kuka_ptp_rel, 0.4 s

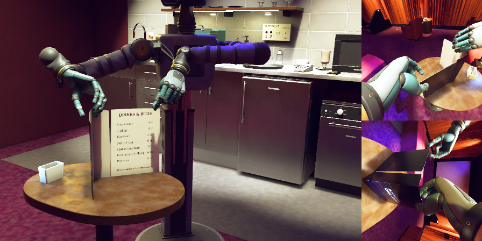R joints 21 69 3 81 -69 80 68, 470 -387 225, 68 4 -73, -4 100 2, 23, tips 14 28 125, 21 67 125, 4 66 125, -12 65 122, -27 64 109. L joints 93 6 -92 111 -136 72 -60, 397 -178 227, 2 -51 -86, -100 6 -6, 16, tips 15 -25 124, 16 -69 125, 6 -43 70, -10 -41 61, -21 -39 56. Torso joints 678. Camera 1589 -356 466, -95 21 -23, 21 98 2

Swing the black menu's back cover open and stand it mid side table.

R: PTP_REL {A1 2.40, A2 5.11, A3 4.32, A4 -2.11, A5 3.60, A6 7.08, A7 2.10}
R: GRIP(51.8)
R: SET_thumb({thumb_x 0.6, thumb_y -16.0, thumb_z 0.0})
R: SET_index({index_x 0.0, index_y 15.2, index_z -0.2})
R: SET_middle({middle_x 0.0, middle_y 16.0, middle_z 0.0})
R: SET_ring({ring_x 0.1, ring_y 12.4, ring_z -0.2})
R: SET_little({little_x -0.1, little_y 18.1, little_z 0.1})
L: PTP_REL {A1 6.08, A2 5.22, A3 6.56, A4 7.24, A5 9.06, A6 4.65, A7 -1.16}
L: GRIP(37.9)
L: SET_thumb({thumb_x -1.0, thumb_y 17.2, thumb_z 0.0})
L: SET_index({index_x -0.9, index_y -16.6, index_z 0.0})
L: SET_middle({middle_x 0.0, middle_y -0.1, middle_z 1.9})
L: SET_ring({ring_x 0.0, ring_y 0.6, ring_z 4.8})
L: SET_little({little_x -0.4, little_y 0.1, little_z 2.3})
